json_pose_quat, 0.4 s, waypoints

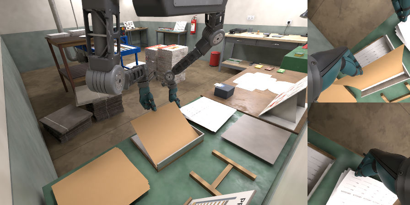R 170 -218 875, -82 0 -57, 57 -11 -82, 0, tips 15 41 126, 16 54 126, 7 44 72, -10 40 65. L 133 33 983, -83 7 -55, -56 -3 83, 0, tips 15 -39 126, 16 -52 126, 6 -44 66, -10 -42 59. Base. Camera -438 484 1465, 67 -53 -51, -64 -77 -4
{"right": {"position": [0.170, -0.218, 0.875], "rotation": [0.312, -0.660, -0.591, 0.344], "gripper": 0.000, "thumb": [0.015, 0.041, 0.126], "index": [0.016, 0.054, 0.126], "middle": [0.007, 0.044, 0.072], "ring": [-0.010, 0.040, 0.065]}, "left": {"position": [0.133, 0.033, 0.983], "rotation": [0.304, 0.622, -0.625, -0.361], "gripper": 0.000, "thumb": [0.015, -0.039, 0.126], "index": [0.016, -0.052, 0.126], "middle": [0.006, -0.044, 0.066], "ring": [-0.010, -0.042, 0.059]}, "base": [0.000, 0.000, 0.000]}

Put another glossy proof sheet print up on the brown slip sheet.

{"right": {"position": [0.167, -0.218, 0.909], "rotation": [0.312, -0.659, -0.590, 0.345], "thumb": [0.016, 0.052, 0.123], "index": [0.018, 0.044, 0.123], "middle": [0.007, 0.044, 0.068], "ring": [-0.010, 0.040, 0.060]}, "left": {"position": [0.159, 0.030, 0.902], "rotation": [0.316, 0.616, -0.619, -0.371], "thumb": [0.015, -0.048, 0.123], "index": [0.018, -0.044, 0.123], "ring": [-0.010, -0.041, 0.060]}}
